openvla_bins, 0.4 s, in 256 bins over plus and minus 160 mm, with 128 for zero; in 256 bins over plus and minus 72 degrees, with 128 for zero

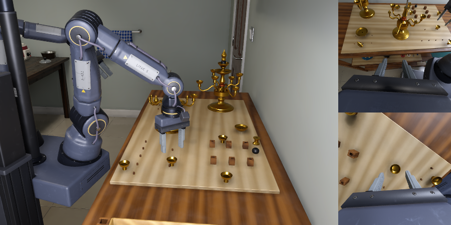R 11 118 1065, 1 93 36, -86 19 -48, 60. L -289 -178 1434, 66 74 11, -25 35 -90, 42. Base. Camera 581, 0 -93 -36

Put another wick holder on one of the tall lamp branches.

127 129 126 128 129 128 140 128 128 128 128 128 128 98 128 128 128
